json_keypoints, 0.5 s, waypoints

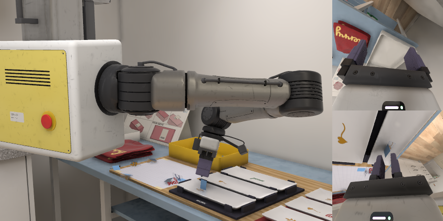R 337 -243 76, -32 11 -94, -89 -39 25, 18. L 407 449 236, 0 0 -100, 0 100 0, 94. Base. Camera -752 -802 475, 83 53 -17, 53 -85 -1
{"right": {"points": [375.0, -256.6, 189.2, 353.6, -236.0, 71.4, 320.0, -250.7, 81.1]}, "left": {"points": [407.4, 449.4, 355.9, 407.3, 506.3, 235.9, 407.4, 392.3, 235.9]}, "base": [0.0, 0.0, 0.000]}

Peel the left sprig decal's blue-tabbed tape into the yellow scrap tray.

{"right": {"points": [357.8, -245.3, 188.9, 354.8, -243.8, 67.7, 322.1, -234.3, 73.5]}, "left": {"points": [407.1, 449.3, 355.6, 407.0, 506.3, 235.6, 407.1, 392.3, 235.6]}, "base": [0.0, 0.1, 0.000]}
